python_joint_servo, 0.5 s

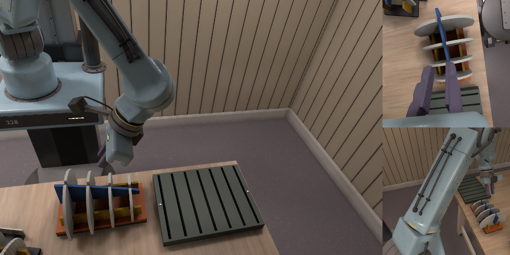R joints -28 39 15 98 -58 83 -53, 481 231 199, 1 -51 -86, -100 0 -1, 18. Torso joints 521. Camera 896 280 641, -71 24 -66, 23 97 10
arm.servo_j([-0.491, 0.673, 0.255, 1.709, -1.009, 1.448, -0.930])
arm.gripper.move(0.018)
torso.move(0.521)

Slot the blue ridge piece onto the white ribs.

finish()
